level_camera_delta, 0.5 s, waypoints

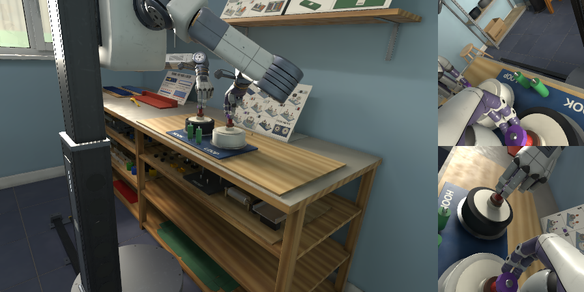R 61 255 1119, 0 100 -1, -26 1 96, 23, tips 16 28 124, 24 66 125, 6 67 125, -10 43 56, -22 42 51. L -73 254 1281, 0 100 0, -23 0 97, 23, tips 15 -29 124, 24 -68 125, 6 -65 125, -10 -43 56, -22 -42 51. Base. Camera 1208, 2 33 94, 100 -5 0

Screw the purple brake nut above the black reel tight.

R501501500500537499510t500494500i500505500m500505500r501500500l501499501 L499500500500539501510t501505500i501494500m500494500r499501500l500500500 B500500500
